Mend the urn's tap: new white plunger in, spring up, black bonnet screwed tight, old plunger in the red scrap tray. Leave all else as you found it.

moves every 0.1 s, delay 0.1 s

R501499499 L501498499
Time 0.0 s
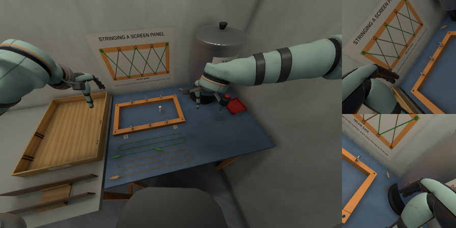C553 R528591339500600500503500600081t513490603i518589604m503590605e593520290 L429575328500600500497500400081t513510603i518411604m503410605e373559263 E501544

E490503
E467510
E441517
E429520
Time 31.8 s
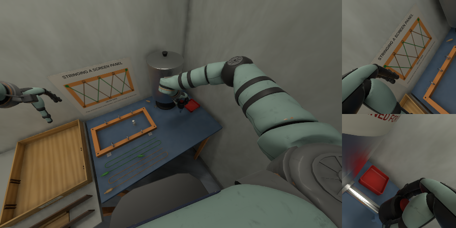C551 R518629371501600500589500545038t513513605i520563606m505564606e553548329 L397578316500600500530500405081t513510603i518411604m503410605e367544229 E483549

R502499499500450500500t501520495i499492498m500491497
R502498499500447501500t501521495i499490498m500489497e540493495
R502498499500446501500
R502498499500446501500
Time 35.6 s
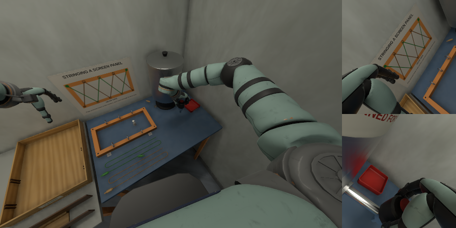C551 R518629371501600500593499538044t513510605i520567605m505567605e553549329 L397578316500600500530500405081t513510603i518411604m503410605e367544229 E483549

Rt500504500i500495500m500495500
Rt500499500i500495500m500499500
R501498499500495500500t500504499i500498499m500498499
R501498499500476500500t500512498i500496499m500494498
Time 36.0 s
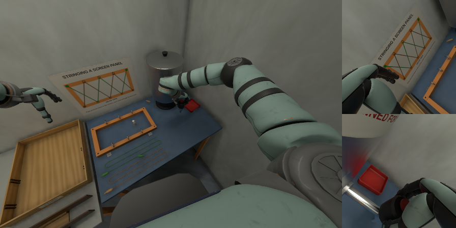C551 R518629371501600500592499538039t513512605i520563606m505563606e553549329 L397578316500600500530500405081t513510603i518411604m503410605e367544229 E483549

R501498500500457500500t501520496i499492498m500491497
R502498499500449500500t501520496
R502498499500447501500t501520496i499491499m500490498
R502498500499447501500i499490498m500490497
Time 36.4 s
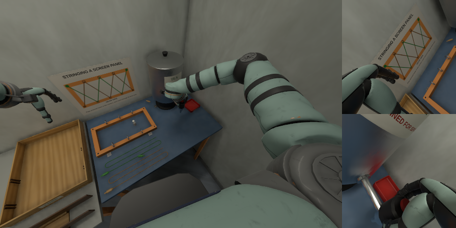C551 R518629371501600501550499587036t514514604i520563605m505562605e568544328 L397578316500600500530500405081t513510603i518411604m503410605e367544229 E483549

R501498500500446500500
R501498499500446501500
R502498499499448501500
R502499499500457501500
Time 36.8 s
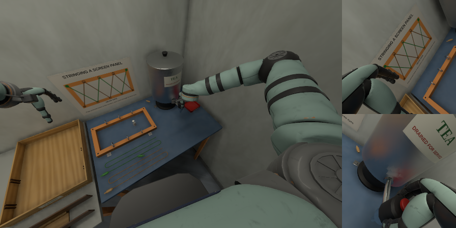C551 R518629371501600500470500595036t514514604i520563605m506562605e582542324 L397578316500600500530500405081t513510603i518411604m503410605e366544229 E483549

R502499498500466501500
R501500497499469500500
R501498499500477501500
R502497500501490501500
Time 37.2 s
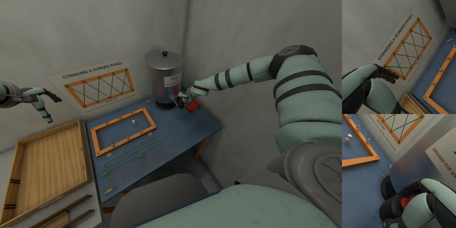C551 R518629371500600500426500567036t513515604i520563605m505563605e579534324 L397578316500600500530500405081t513510603i518411604m503410605e366544228 E483549

Rt500515497i499491499m500491498
Rt498513498
Rt498515497
Rt499508499i500495499m500495499
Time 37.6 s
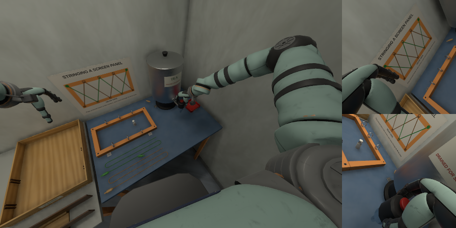C551 R518628371500600501423499564037t514514605i520564605m506563605e578533324 L397578316500600500530500405081t513510603i518411604m503410605e367544229 E483549

Rt500501500i500500499m500500499
R501499499t500499500i500501500m500501500
Rt500499500i500502500m500502500
R500500497499506500500t500498500i500502500m500502500
R500500497499517500500t500497500i500503500m500503500
R502498499500525500500t499496500i500504500m500505500
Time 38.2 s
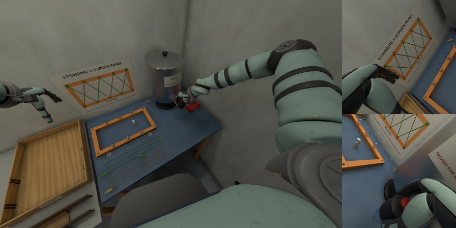C551 R518629371500600499428500569042t514512605i520566605m506566605e580535324 L397578316500600500530500405081t513510603i518411604m503410605e367544229 E483549

R502497501501528500500
R500498500501537500500e492510504
R499499499501548500500
R499498499501553500500t499500500
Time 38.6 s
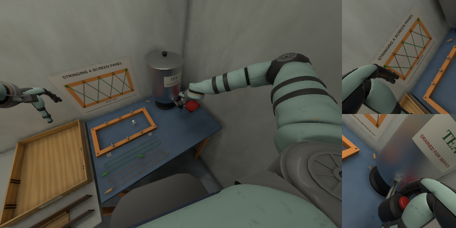C551 R518629371500600500472500596049t514509605i520569605m506570605e583543323 L396578316500600500530500405081t513510603i518411604m503410605e366544229 E483549

R499499499500553499500
R500499499500554499500
R500498499500554499500
R500498498500554499500
